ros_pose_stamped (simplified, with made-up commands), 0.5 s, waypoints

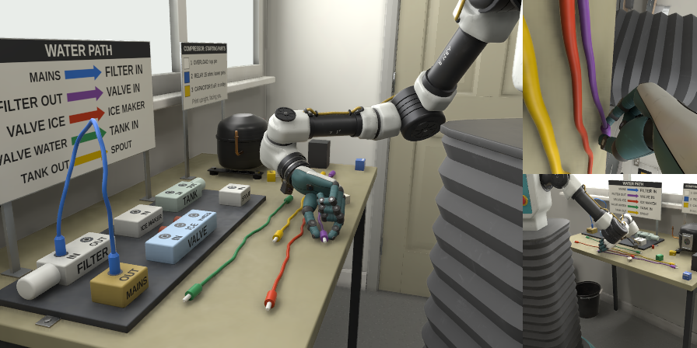R 277 -261 11, 27 76 -59, -94 33 0, 4, tips 14 34 124, 15 62 126, 7 43 72, -10 40 64, -21 39 58. Base. Camera 559 539 353, -19 -95 -26, -98 20 0
pose: {position: {x: 0.2774, y: -0.2605, z: 0.0113}, orientation: {x: -0.515, y: 0.727, z: 0.263, w: 0.370}}
gripper: {position: 0.0038}
thumb: {thumb_x: 0.0137, thumb_y: 0.0339, thumb_z: 0.1244}
index: {index_x: 0.0152, index_y: 0.0623, index_z: 0.1258}
middle: {middle_x: 0.0068, middle_y: 0.0431, middle_z: 0.0722}
ring: {ring_x: -0.0097, ring_y: 0.0400, ring_z: 0.0643}
little: {little_x: -0.0213, little_y: 0.0391, little_z: 0.0582}
base: {forward: 0.0000, left: 0.0000, turn_left: 0.000}

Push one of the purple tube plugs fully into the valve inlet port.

pose: {position: {x: 0.2772, y: -0.2604, z: 0.0113}, orientation: {x: -0.516, y: 0.727, z: 0.263, w: 0.370}}
gripper: {position: 0.0000}
thumb: {thumb_x: 0.0182, thumb_y: 0.0609, thumb_z: 0.1136}
index: {index_x: 0.0205, index_y: 0.0351, index_z: 0.1143}
middle: {middle_x: 0.0067, middle_y: 0.0435, middle_z: 0.0711}
ring: {ring_x: -0.0098, ring_y: 0.0402, ring_z: 0.0630}
little: {little_x: -0.0203, little_y: 0.0391, little_z: 0.0565}
base: {forward: 0.0000, left: 0.0002, turn_left: 0.000}
